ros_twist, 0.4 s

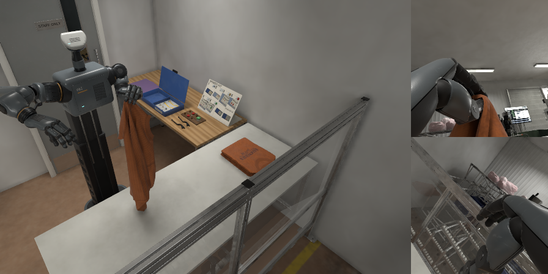R 658 -398 1548, 39 15 -91, 86 31 41, 83, tips 17 -3 124, 28 96 125, 6 97 124, -17 97 121. L 598 -58 1560, 63 -76 -17, -37 -9 -93, 0, tips 17 -44 121, 24 -57 126, 6 -53 125, -13 -48 121. Base. Camera 1585 -662 2195, -51 61 -60, 75 66 2

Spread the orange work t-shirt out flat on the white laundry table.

right_twist: {linear: {x: 0.000, y: 0.000, z: 0.000}, angular: {x: 0.00, y: 0.00, z: 0.00}}
right_gripper: {position: 0.083}
right_thumb: {thumb_x: 0.000, thumb_y: 0.000, thumb_z: 0.000}
right_index: {index_x: 0.000, index_y: 0.000, index_z: 0.000}
right_middle: {middle_x: 0.000, middle_y: 0.000, middle_z: 0.000}
right_ring: {ring_x: 0.000, ring_y: 0.000, ring_z: 0.000}
left_twist: {linear: {x: 0.000, y: 0.000, z: 0.000}, angular: {x: 0.00, y: 0.00, z: 0.00}}
left_gripper: {position: 0.000}
left_thumb: {thumb_x: 0.000, thumb_y: 0.000, thumb_z: 0.000}
left_index: {index_x: 0.000, index_y: 0.000, index_z: 0.000}
left_middle: {middle_x: 0.000, middle_y: 0.000, middle_z: 0.000}
left_ring: {ring_x: 0.000, ring_y: 0.000, ring_z: 0.000}
cmd_vel: {linear: {x: 0.000, y: 0.000}, angular: {z: 0.000}}
